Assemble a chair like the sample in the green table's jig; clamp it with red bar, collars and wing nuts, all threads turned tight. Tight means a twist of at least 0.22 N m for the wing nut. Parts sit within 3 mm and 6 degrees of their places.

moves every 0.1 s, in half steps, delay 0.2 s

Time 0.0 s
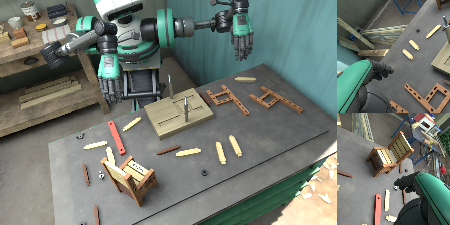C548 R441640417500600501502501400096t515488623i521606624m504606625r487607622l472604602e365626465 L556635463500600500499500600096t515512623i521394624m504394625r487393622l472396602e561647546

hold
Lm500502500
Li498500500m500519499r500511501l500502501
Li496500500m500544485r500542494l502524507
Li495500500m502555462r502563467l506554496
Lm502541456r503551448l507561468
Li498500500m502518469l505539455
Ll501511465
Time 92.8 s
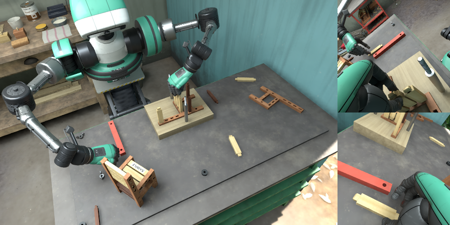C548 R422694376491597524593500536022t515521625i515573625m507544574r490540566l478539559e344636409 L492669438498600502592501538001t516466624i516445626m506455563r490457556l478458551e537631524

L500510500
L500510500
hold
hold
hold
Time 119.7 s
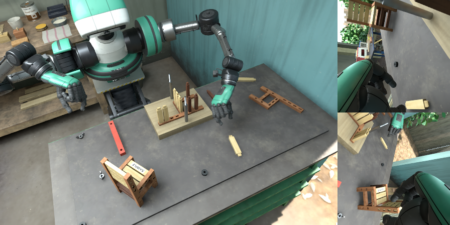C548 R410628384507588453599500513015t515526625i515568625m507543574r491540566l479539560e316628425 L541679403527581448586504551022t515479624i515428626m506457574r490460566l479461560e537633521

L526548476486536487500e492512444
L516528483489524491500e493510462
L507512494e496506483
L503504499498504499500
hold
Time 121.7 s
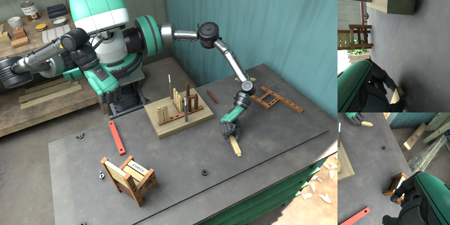C548 R440630394477596515575527440016t515525625i515568625m507543574r491540566l479539560e352610416 L547699394513571431598500518009t515471624i515439625m506456573r490460565l479461559e535641503

R567514520543548497500 L498420499491518490500t501491498i502510497m500500497r500500497l501500498
R567514520544546493500 L494394504489524486500t500493499i501508498m500500497r500500497l500500498
R567516520546546489500e545520496 L481382514487526484500t501491498i502509497m500500497r500500497l500500498
R567516520546546489500e538520497 L463388525487526484500t501488497i502511497m500500497r500500497l500500498
R567514522546546489500e533524495 L442400538488522488500t501486496i502513496m500500497l500499498
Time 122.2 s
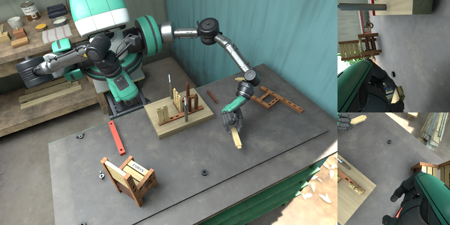C548 R458633401494583556546552428016t515525625i515568625m507543574r491540566l479539560e371611415 L547682395509565424600492505009t515472624i516439625m506456568r490460561l479461555e535636505

R566516524545546491500e522528494 L427412547489518491500t502484495i502514495m500500497r500499498l500499498
R560514524541540491500 L419418552491516492500t502483495i502516494m500500497r500499498l500499498
R549512519534534491500 L415422555491518492500t502482494i503518493m500499498
R536508513525526493500 L410432557489520491500r499499499l500499499
R523504508517518496500 L407442560483524488500m500499499
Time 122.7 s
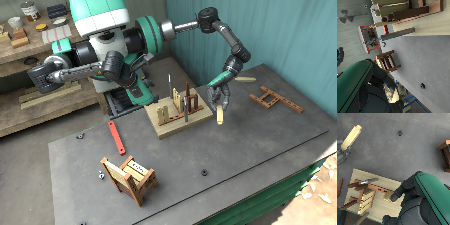C548 R475636407525556579525575439016t515525625i515568625m507543574r491540566l479539560e380616414 L530658406502556417598481489008t515471624i516439625m506456564r490459557l479459552e536630520

R511500505 L402460564478528486500r500499499
L401474568474532484500
L401484568474534484500
L406488562474534484500r499498499
L427492547480526487500
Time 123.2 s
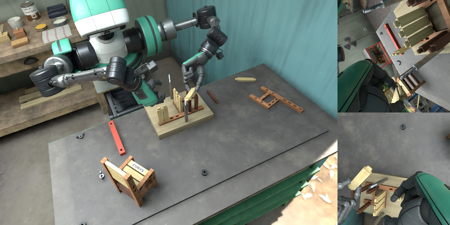C548 R480637409535547581521580444016t515525625i515568625m507543574r491540566l479539560e381619413 L506646422489541410590465473008t515470624i517439625m506455563r490458556l478459551e536634536

L451496533486518492500
L475498517494510498500
R500500500 L491500505498506499500t502487497i501512496
L498500499500502500500t502492498i500508497
Li500508498
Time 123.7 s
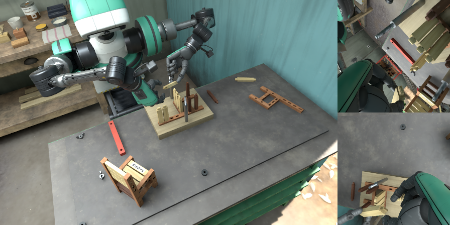C548 R480637409535547581521580444016t515525625i515568625m507543574r491540566l479539560e380619413 L492644431476530408581454464008t515470624i517439626m506455563r489457556l478458551e535640544

hold
R501500503 Lt501492498i501508498
R506508511503500499500 Lt500493499m500500501r500500501
R513514521504498500500 Lt500494499i501507498
R515518526504498502500 Lr500501501l500500501
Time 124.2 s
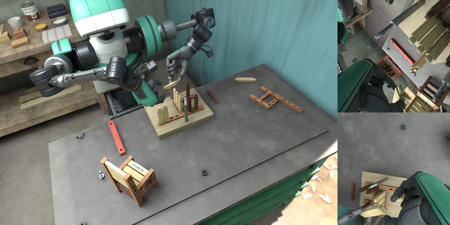C548 R480637409535547581521580444016t515525625i515568625m507543574r491540566l479539560e380619413 L492644431476530408581454464009t517471624i515438626m506455563r489457556l478458551e535640543

R516516529t500504500i500497500 Lm500501502r500501501
R512514527t500507500i500495500
R508510523i500495500 Li501506498r500500501
R503506512t500506500i500495500
Rt500506500i501495500 Lm500500501l501501501
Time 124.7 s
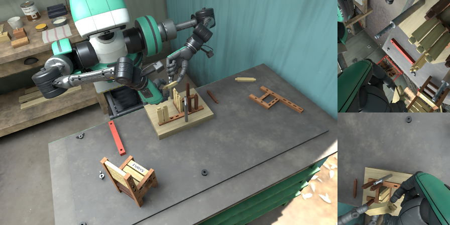C548 R484641416534546582521582446009t515530625i515565626m507543574r491540566l479539560e382621412 L492645431476530408581454464009t516471624i515438626m506456565r490458557l478458552e535640543

Rt500505500i501494500
Rt500506500i501494500
Rt500503500i500497500
Rt500506498i500495498r500500499l500500499
Rt501511496i501490496m500500497r500500497l500500498
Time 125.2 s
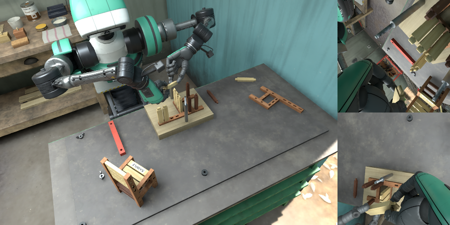C548 R484641417534546582521582446000t515536625i516559626m507544574r491540566l479539560e382621412 L492645431476530408581454464009t516471624i516438625m507456565r490458558l478459553e535640543

Rt501514495i502487495l501500497 Lt500496499i501505499
Rt501513495m500500497r499500497 Lt500499500i500502500
Rt501514495i502486495m500500497r499500497l501501497 Lt500501500i500499500
Rm500500497 Lt500501500
Rm500500497r500500497l500500498 Lt500502500i500498500
Rm500500497r500501497l500500498 Lt501503500i500498500
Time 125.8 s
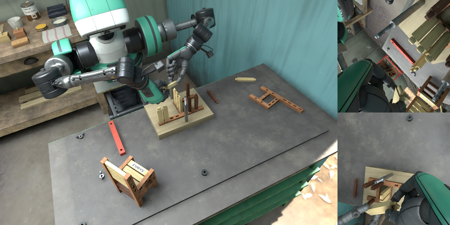C548 R484641417534546582521582446000t515537624i516558626m507544571r490540563l479539557e382621412 L492645431476530408581454464010t516472625i516438626m507456566r490458558l478459553e535640543

Lt500505500i500493500m500500501r500501501l500500501
Rm500500497r500501497l500501498 Lt499505500i499492500m500501505r500500503l501502502
Lr500499504l501502503
Rm500500497r500501498l500501498 Lm500500506r500500504l501502503
Lr500500502l500500502
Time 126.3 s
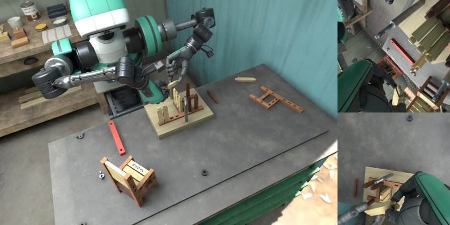C548 R484641417534546582521582446000t515537624i516558626m507544566r490541559l479540553e382621412 L492645431476530408581454464017t516476625i516432626m507456566r490458559l478460553e535640543

Lr500500502l500500502
Rm500501499r500501499l500501499 Lm500500502r500500502
Ll500500502
Lr500501501
L500496504
L503494512r500501501
L506492522l501499501
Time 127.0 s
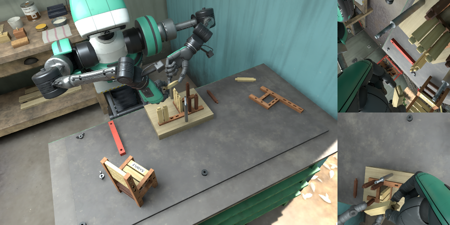C548 R484641417534546582521582446000t515537624i516558626m507545563r490543556l478542551e382621412 L492645431476530408581454464022t515479625i515428626m507457574r490458565l478462559e535640543

L507490529r500501501
L507490529
L506490527
L504494517
hold
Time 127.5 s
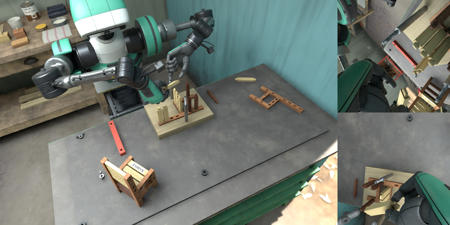C548 R484641417534546582521582446000t515537624i516558626m507545563r490543556l478542551e382621412 L493643436476530408581453464022t515479625i515428626m507457574r490459566l479461560e534643547

hold
hold
R496496494496498500500 L507498514502496501500
R494492489489498504500 L516500529506492502500
R498498495474496510500 L533512538510478507500
R504508511458496517500e514456523 L550528541518466510500
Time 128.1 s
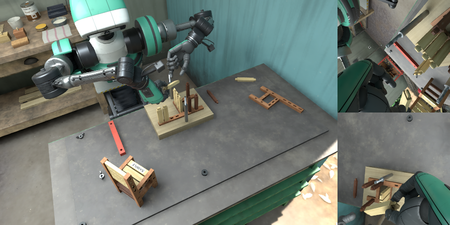C548 R484641416534546582521581445000t515537624i516558626m507545563r490543556l478542551e382621412 L494642439477531408581454464022t515479625i515428626m507457574r490460566l479461560e533645549

R508516523444494519500e520444530 L563540545525454513500
R509518526438492521500e523440538 L573546549529448515500
R509522526436488522500 L576548550530444515500
R510524526436484522500 L578548551529442515500
R510526526438478523500 L579548549530442515500e470522535
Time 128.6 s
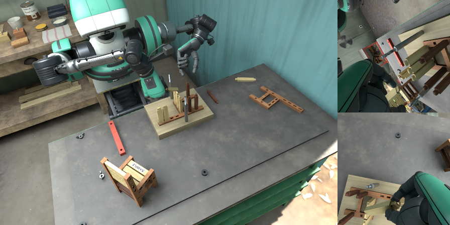C548 R484644417524573564515562423000t515537624i516558626m507545563r490543556l478542551e385611418 L506648448498542409592464482022t515479625i515428626m507457574r490460566l479461560e527657559

R510526526441472525500 L579548549530444515500e473514532
R509526524443468526500e540482539 L580548548528444516500e475506528
R509532524448468525500e541506522 L580548548524442519500e475508526
R506552520456474520500e537530501 L579548545520440524500e475508526
R506570516468480514500e532546486 L579546545515442526500e476506525
